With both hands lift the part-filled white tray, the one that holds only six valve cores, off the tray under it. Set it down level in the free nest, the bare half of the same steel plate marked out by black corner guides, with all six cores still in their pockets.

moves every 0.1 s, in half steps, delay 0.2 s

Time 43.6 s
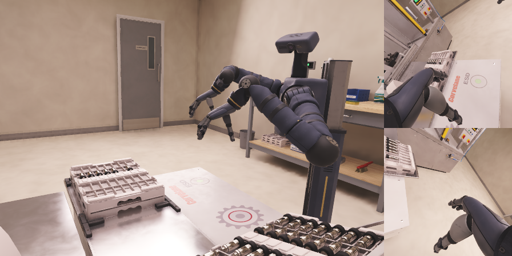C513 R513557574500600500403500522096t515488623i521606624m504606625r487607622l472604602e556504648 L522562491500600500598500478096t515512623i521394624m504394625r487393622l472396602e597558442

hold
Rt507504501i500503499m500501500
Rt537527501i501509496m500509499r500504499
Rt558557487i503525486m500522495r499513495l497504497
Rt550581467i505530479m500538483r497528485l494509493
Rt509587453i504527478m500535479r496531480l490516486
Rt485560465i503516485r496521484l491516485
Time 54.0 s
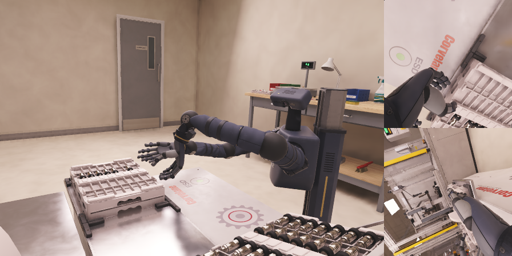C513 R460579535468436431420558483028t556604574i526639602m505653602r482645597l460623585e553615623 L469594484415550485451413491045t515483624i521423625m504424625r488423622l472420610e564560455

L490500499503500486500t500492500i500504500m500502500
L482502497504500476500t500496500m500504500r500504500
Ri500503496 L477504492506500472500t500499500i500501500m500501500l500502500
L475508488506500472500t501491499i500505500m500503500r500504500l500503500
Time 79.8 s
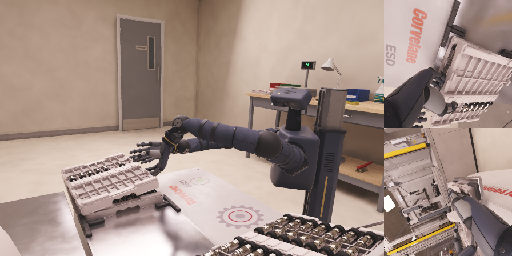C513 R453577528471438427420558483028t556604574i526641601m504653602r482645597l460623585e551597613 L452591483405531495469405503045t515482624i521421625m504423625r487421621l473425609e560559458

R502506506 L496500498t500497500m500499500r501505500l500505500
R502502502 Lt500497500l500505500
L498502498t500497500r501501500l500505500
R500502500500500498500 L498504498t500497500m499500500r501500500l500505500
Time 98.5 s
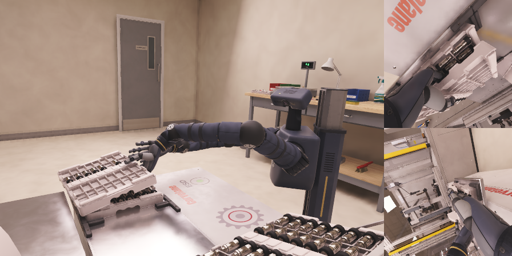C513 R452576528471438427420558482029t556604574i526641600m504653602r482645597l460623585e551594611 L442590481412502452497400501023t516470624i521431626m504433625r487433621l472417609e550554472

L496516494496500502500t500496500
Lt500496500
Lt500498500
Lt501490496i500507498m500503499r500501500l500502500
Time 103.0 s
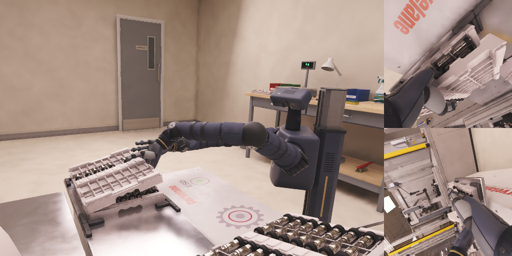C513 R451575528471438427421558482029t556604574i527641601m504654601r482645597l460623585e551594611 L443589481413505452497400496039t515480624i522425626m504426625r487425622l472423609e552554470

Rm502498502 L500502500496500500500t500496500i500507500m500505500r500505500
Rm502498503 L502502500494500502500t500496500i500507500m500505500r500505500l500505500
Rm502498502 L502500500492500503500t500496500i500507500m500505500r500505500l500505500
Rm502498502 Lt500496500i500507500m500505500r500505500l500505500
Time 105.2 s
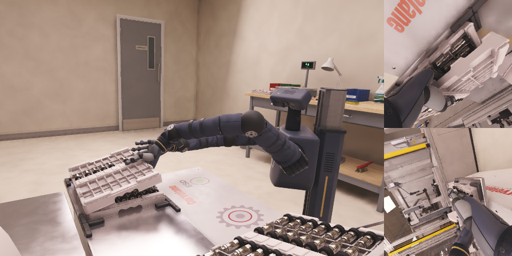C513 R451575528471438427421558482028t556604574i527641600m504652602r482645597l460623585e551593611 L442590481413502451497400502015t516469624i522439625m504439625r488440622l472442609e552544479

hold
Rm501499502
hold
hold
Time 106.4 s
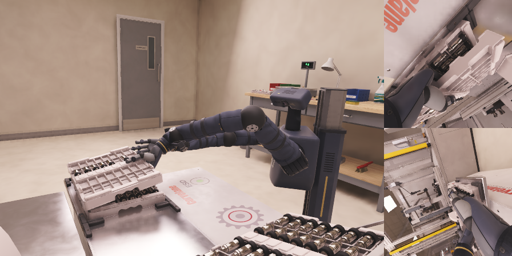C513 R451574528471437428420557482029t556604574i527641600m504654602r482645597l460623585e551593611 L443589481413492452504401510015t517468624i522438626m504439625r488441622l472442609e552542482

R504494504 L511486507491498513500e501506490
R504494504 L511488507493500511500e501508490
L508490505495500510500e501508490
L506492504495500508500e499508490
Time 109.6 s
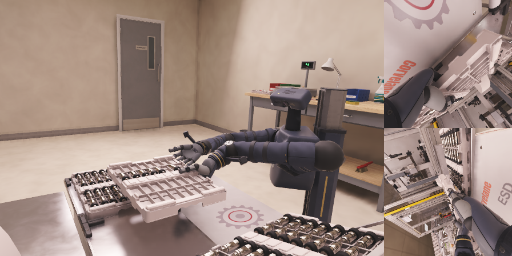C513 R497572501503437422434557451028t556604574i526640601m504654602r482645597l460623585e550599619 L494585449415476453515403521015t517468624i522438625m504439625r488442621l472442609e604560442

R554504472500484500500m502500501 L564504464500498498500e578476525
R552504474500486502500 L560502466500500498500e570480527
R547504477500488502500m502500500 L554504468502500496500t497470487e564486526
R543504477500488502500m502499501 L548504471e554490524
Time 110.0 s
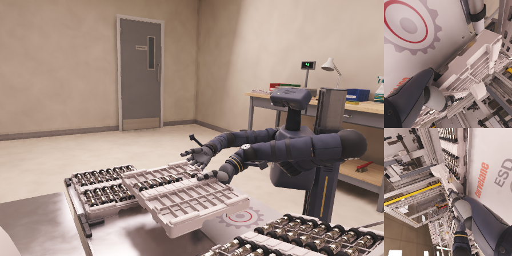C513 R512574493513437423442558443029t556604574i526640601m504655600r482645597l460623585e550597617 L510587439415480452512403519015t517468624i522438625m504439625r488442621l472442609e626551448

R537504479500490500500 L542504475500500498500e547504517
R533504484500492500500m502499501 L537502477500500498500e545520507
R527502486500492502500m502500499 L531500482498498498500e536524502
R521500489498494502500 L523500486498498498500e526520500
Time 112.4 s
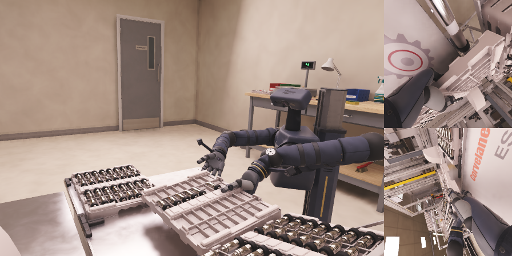C513 R525576485523438425449558436031t556604574i526641601m504659592r482645597l460623585e551595613 L524590429414488451505401516015t515468624i522438625m504439625r488441621l472442609e642556452

R504506496502500500500m500496506 L500510496502502496500e496502498
R502508496m500496506 L500510496502500496500e494498498
R502506498m501496506 L498508498502500496500e494498496
R502506498m501496506 L498508500e494500496
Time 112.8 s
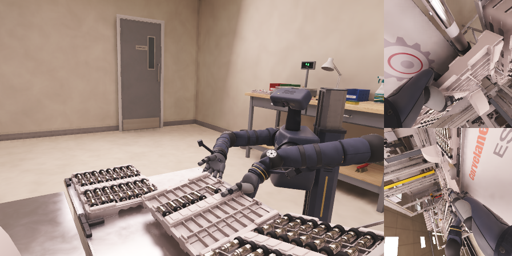C513 R526578484523439425449559437031t556604574i526641601m504657595r482645597l460623585e551595612 L524593427413492452501401513015t516468624i522438625m504439625r488441621l472442609e641557451

R500506500500498500500 L500508500500500498500e496502496
R500506500m501496505 L502508500e498504498
R500506500m501495506 L502504500498500500500e498502500
Rm501495506 L500500502498500500500e498500500
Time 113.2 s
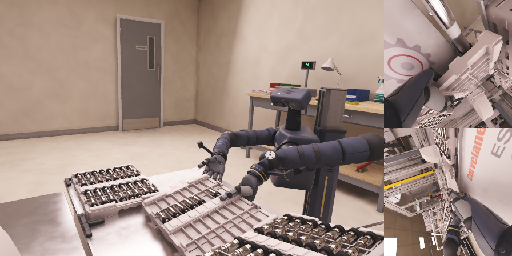C513 R526580484523439424450559437030t556604574i526641600m504656599r482645597l460623585e551595611 L524596427412497452498401511015t516468624i522438625m504439625r488442621l472442609e640556451

R502498502m501495507 L500496502500500498500e496498500
Rm501495506 L500498502500500498500e496496500
Le498498500
Rm502496505 L500498500498500500500
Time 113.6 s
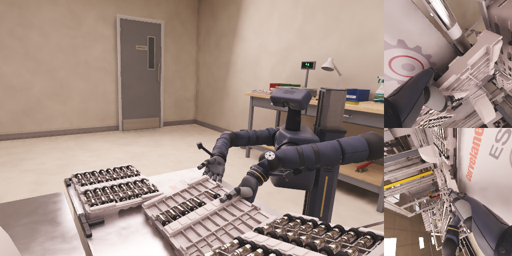C513 R526581484523439424450560437029t556604574i526641600m504654601r482645597l460623585e551595611 L524597427412499452496401509015t516468624i522438625m504439625r488442621l472442609e639555451

hold
Rm502495505
Rm502492508 L502500502
R502498500m502493507 Le500504498
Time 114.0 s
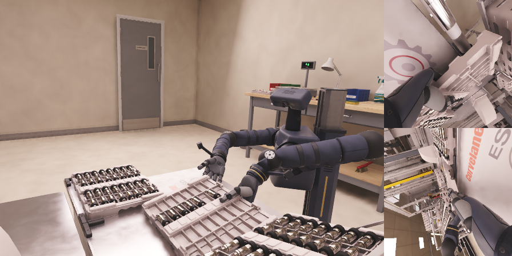C513 R526581484523439424450560437029t556604574i526641600m504654602r482645597l460623585e551595611 L524597427412500452495401509015t516469624i522438625m504439625r488442621l472442609e639554452

R502502500m502496504 L500500502500498502500
R502504502m502497503 L498500500
R500508504m502498502 L498498498500500502500
R503510510m501498502 L494498496500500502500
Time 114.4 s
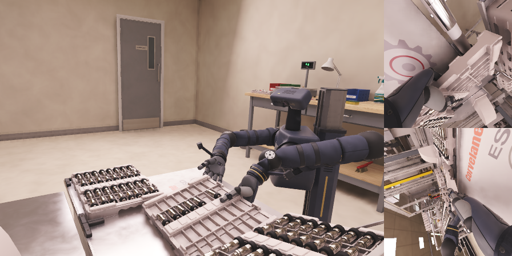C513 R526582484523439424450560437028t556604574i526641600m505652603r482645597l460623585e551596612 L524597427412500452495400508015t516469624i522438625m504439625r488442621l472442609e639555451

R505508520 L489498493
R502502530 L481496487500498502500
R499496538m499502498 L473494482e475508486
R495492544m499503497 L466496478502500502500e467510482
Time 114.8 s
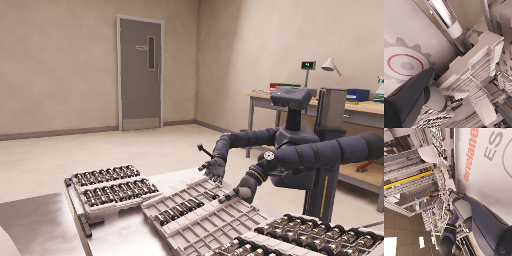C513 R527583486524439424450559437027t556604574i526641600m506651605r482645597l460623585e551598614 L522597426412500452496400507015t516468624i522438625m504439625r488441621l472442609e638555451

R491484547 L460498475e463510481
R489476545 L458496473e459510481
R487472541500500502500 L458496473498498500500e459512483
R485472537 L460496475e461512485
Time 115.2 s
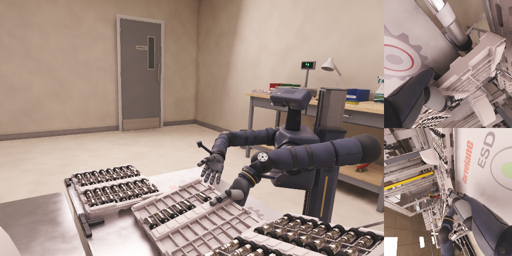C513 R525581496523439424450559437029t556604574i526641600m505653602r482645597l460623585e550595625 L514597421413500451496400506015t515468624i522438625m504439625r488441621l472442609e629557446

R486472531 L464496476e465512486
R490476523 L471496480
R491484517 L477498486
R495490510 L485498491
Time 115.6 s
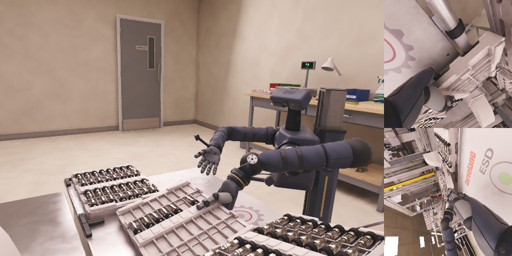C513 R523575503524439424450559437029t556604574i526641600m505653602r482645597l460623585e550589630 L506597416413501451496400506015t515468624i522438625m504439625r488441621l472442609e622559444

L492496495
hold
hold
L500496500
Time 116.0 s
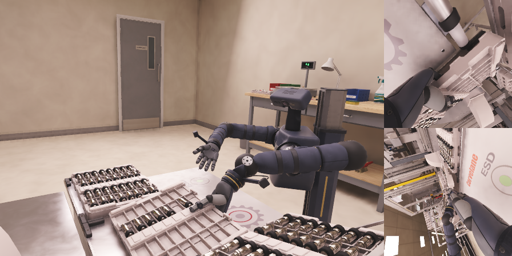C513 R521573505524439424450559437029t556604574i526641600m505653602r482645597l460623585e550585632 L502597413413501451496400506015t515468624i522438625m504439625r488441621l472442609e619561442

Ri500500499
hold
Ri500500499
Ri501504495
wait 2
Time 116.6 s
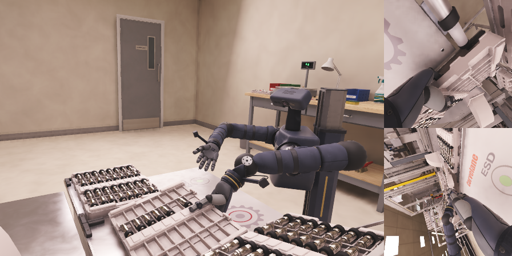C513 R521573505524439424450559437028t556604574i526639602m505653602r482645597l460623585e550585632 L502597413413501451496400506015t515468624i522438625m504439625r488441621l472442609e619561442

L500498498
L500498496
Ri500503496 L500498494
L497496492500498500500
L493496490
L487498489
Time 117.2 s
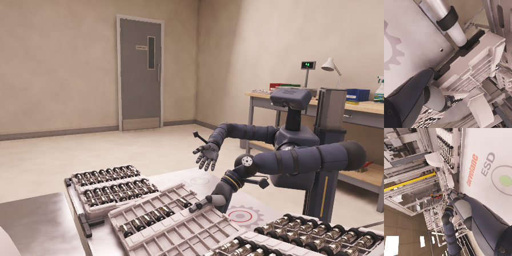C513 R521573505524439424450559437028t556604574i527640601m505653602r482645597l460623585e550585632 L502597412413500451496400506015t515468624i522438625m504439625r488441621l472442609e618561442

L481498487
L477496486
L475496484
L473496482
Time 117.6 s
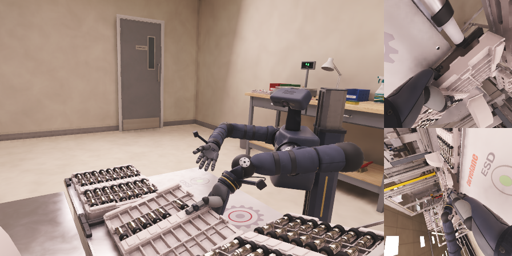C513 R521573505524439424450559437028t556604574i526640601m505653602r482645597l460623585e550585632 L499597410413501450496400506015t515468624i522438625m504439625r488441621l472442609e615562441

L475498484
L481496487
R500500502 L487498491t499470487i498521491
L490498495
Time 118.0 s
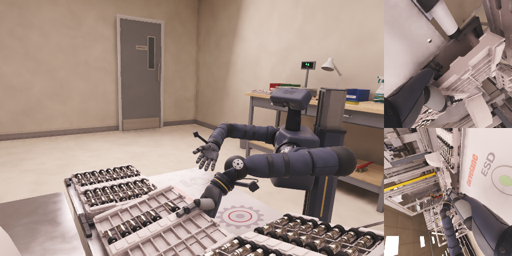C513 R521573505524439424450559437028t556604574i526640601m505653602r482645597l460623585e550586632 L493597406413501450496400505015t515468624i522438625m504439625r488441621l472442609e610565440

L494496496
L496496498i500520492
hold
hold
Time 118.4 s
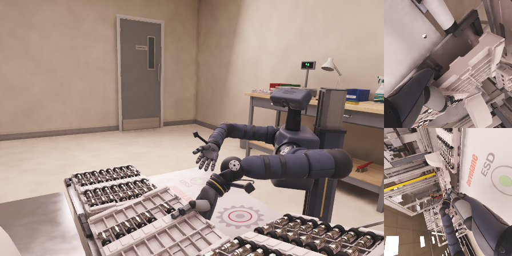C513 R521573505524439424450559437028t556604574i526641601m505653602r482645597l460623585e550586632 L491597404413501450496400506015t515468624i520438625m504439625r487441621l472442609e607566439

hold
L498498500502500500500t499484495i499510497m501505498r500502499
L498496500504500500500t499500500i499500500m500501500r500501500
L498496500506500498500t500501500i500499500m500499500r500499500l500498500
L498498500508500495500l500499500
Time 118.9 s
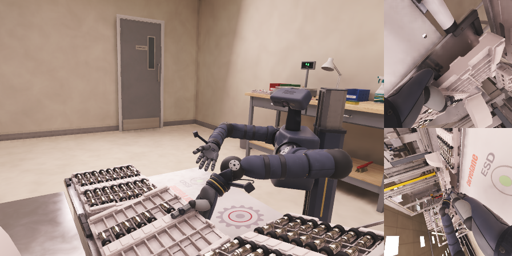C513 R521573505524439424450559437028t556604574i526641601m505653602r482645597l460623585e550586632 L490597404413502450495400504016t515469624i520438625m504439625r487441621l472442609e607567439

L498502500510500493500t500501500i501499500m500499500r500498500l500498500
L500504500509500489500
L500504500511500487500t500510500i500490500m500491500r500491500l500488500
L500504502513498487500t500504500i500493499m500493499r501493500l500488500
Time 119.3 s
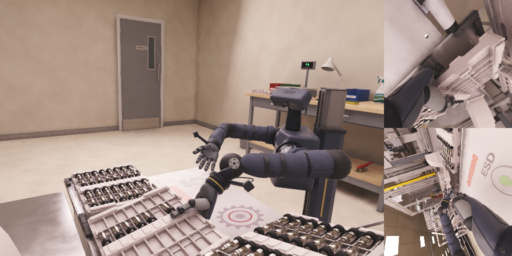C513 R521573505524439424450559437028t556604574i526641601m505653602r482645597l460623585e550586632 L490597404413509451491400498019t515471624i521436626m504437626r487438621l472440609e605568439

L500506502513498485500t500510500i500485499m500487499r501485500l501483500
L502504502513500483500t500502500i500493499m500497500r500495500l501493500
L502504502513500483500t500510500i500486499m500491500r500490500l500490500
L502502502511498483500t500505500i500493500m500497500r500497500l500496500
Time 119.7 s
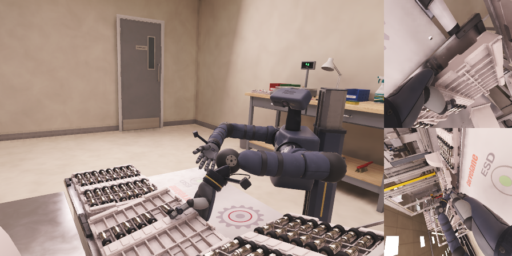C513 R521573505524439424450559437028t556604574i526641601m505653602r482645597l460623585e550586632 L490599404415520451482402491035t515477624i521426625m504428625r488429622l472427609e602569439

L504502504511500481500t500510500i500488500m500491500r500491500l500494500
L506502506511500481500t500504500i500495500m500497500r500496500
L506502506511500481500t500508500i500492499m500493500r500492500l500493500
L506502506511500481500t500504500i500496500r500496500
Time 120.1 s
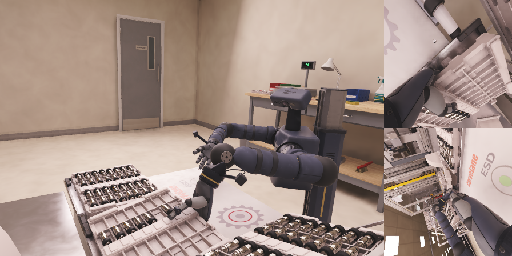C513 R521573505524439424450559437028t556604574i526641601m505653602r482645597l460623585e550586632 L491600405419537454467407481058t515487624i521410625m504419625r488418622l473417610e595574438

L508502505511498481500t500505500i500495500m500491500r500495500l501496499
L510502503511498481500m500492500l500497499
L510502503511498483500i500496500m501492500
L508502505509500483500m501493500
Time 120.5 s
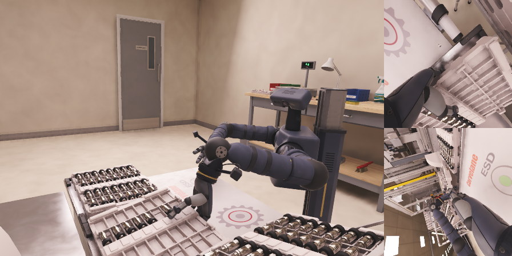C513 R521573505524439424450559437028t556604574i526641601m505653602r482645597l460623585e550586632 L493601406425550457457413475065t515493624i521409625m504416625r488413622l473410609e590575439

L509502507509500485500
L509504509509500485500i500497500m500495500
L511504509507500487500
L511502509505500490500i500497500l500501500
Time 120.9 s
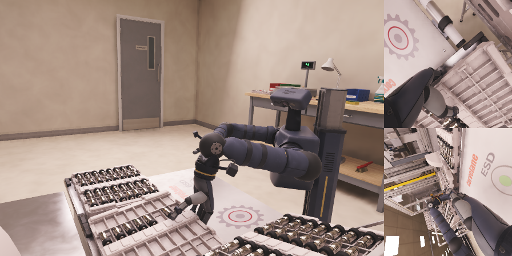C513 R521573505524439424450559437028t556604574i526641600m505653602r482645597l460623585e550586632 L496601408432563461446422469070t515494624i521409625m505410625r488411622l472407608e585568442

L511502507505500492500i500497500m499498500l500501501
L510502505504500494500i500498500m499500500
L510502505502500496500
L508502505502500498500m500501500
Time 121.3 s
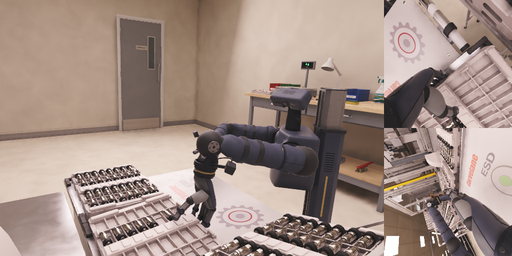C513 R521573505524439424450559437028t556604574i526641600m505653602r482645597l460623585e550586632 L498602409437569464440427466071t515494624i521410625m504408625r488411622l473410609e584567443

L508502505502500498500m500501501
L508500505
L508500505m500501501
L506500506
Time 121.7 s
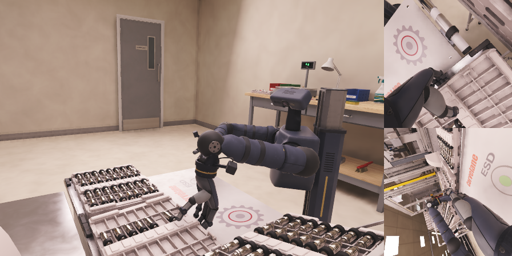C513 R521573505524439424450559437029t556604574i526641600m505653602r482645597l460623585e550585632 L500602410438571465439429465069t515494624i521411626m504410625r488410622l473409608e584567443

L506500506m500501500
L508500505m500501499
L511496507
L515490509
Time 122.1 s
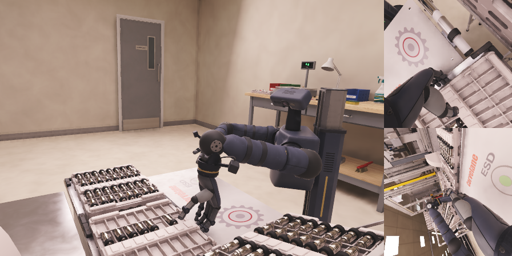C513 R521573505524439424450559437029t556604574i526641600m505653602r482645597l460623585e550585632 L501602412439571465438429465069t515494624i521410626m504411626r488411622l473409608e586568442

L521476513498500502500e517516491
L525460516498500504500i500503500
L527442518496500506500i500504500e526484498
L531426520496500506500e532460506
